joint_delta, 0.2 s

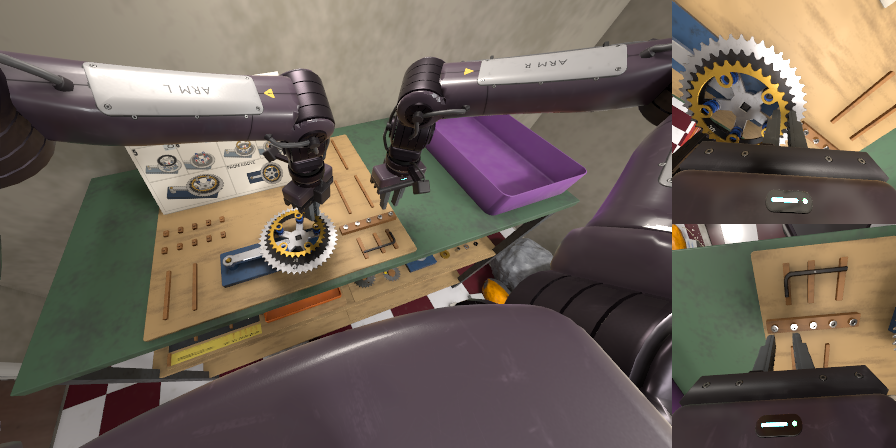R joints 130 55 -134 115 -72 15 -36, 434 -282 935, 0 0 -100, 0 100 0, 23. L joints 117 -5 -114 84 -67 29 35, 455 -82 948, 0 1 -100, 59 -81 0, 9. Torso joints 688. Base. Camera 123 -26 1387, 53 -19 -83, -33 -94 0

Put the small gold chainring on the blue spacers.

L495496498496500503499491 B500500500
